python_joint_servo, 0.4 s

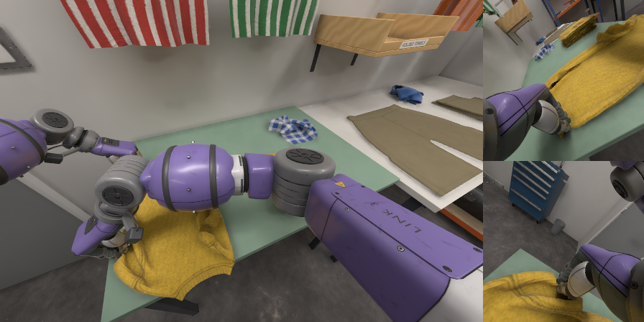R joints 103 -12 -90 85 82 -56 -19, 306 282 821, 0 1 -100, -37 93 1, 0, tips 15 38 124, 22 49 125, 5 50 126, -12 46 122. L joints 101 63 -77 67 118 -66 -70, 557 365 817, 0 0 -100, -43 90 0, 0, tips 14 -39 125, 21 -50 125, 5 -50 125, -12 -47 121. Torso joints 348. Base. Head 0 45. Camera 190 0 1230, 71 0 -71, 0 -100 0
right.servo_j([1.795, -0.206, -1.567, 1.482, 1.429, -0.985, -0.324])
right.gripper.move(0.000)
right.move_thumb(0.015, 0.038, 0.124)
right.move_index(0.022, 0.049, 0.125)
right.move_middle(0.005, 0.050, 0.126)
right.move_ring(-0.012, 0.046, 0.122)
left.servo_j([1.769, 1.093, -1.341, 1.176, 2.061, -1.145, -1.226])
left.gripper.move(0.000)
left.move_thumb(0.014, -0.039, 0.125)
left.move_index(0.021, -0.050, 0.125)
left.move_middle(0.005, -0.050, 0.125)
left.move_ring(-0.012, -0.047, 0.121)
torso.move(0.348)
base.move(0.000, 0.000, 0.000)
head.move(-0.001, 0.784)

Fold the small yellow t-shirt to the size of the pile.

right.servo_j([1.810, -0.135, -1.505, 1.559, 1.474, -0.991, -0.336])
right.move_thumb(0.020, 0.073, 0.107)
right.move_index(0.018, 0.026, 0.114)
right.move_middle(0.005, 0.039, 0.120)
left.servo_j([1.820, 1.085, -1.351, 1.207, 2.001, -1.178, -1.150])
left.move_thumb(0.020, -0.078, 0.106)
left.move_index(0.019, -0.027, 0.115)
left.move_middle(0.005, -0.041, 0.120)
left.move_ring(-0.012, -0.047, 0.122)
